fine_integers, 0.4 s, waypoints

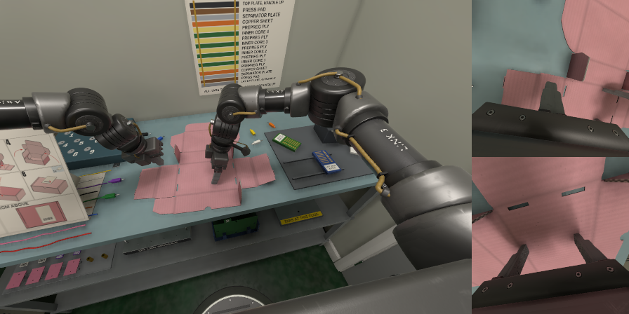R 553 -7 17, 1 26 -97, -100 5 0, 90. L 598 183 53, 30 -22 -93, -4 -97 22, 0. Base. Head -10 47. Camera 126 -14 538, 67 -12 -73, -17 -98 0
55300,-651,1681,-20283,21246,2695,8988,59792,18274,5288,28831,-38,4434,0,0,0,0,-1748,8203

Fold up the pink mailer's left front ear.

55233,-597,684,-20392,21173,2696,9047,50246,21530,4227,30650,-403,5331,25,1,0,-3,-1741,8202
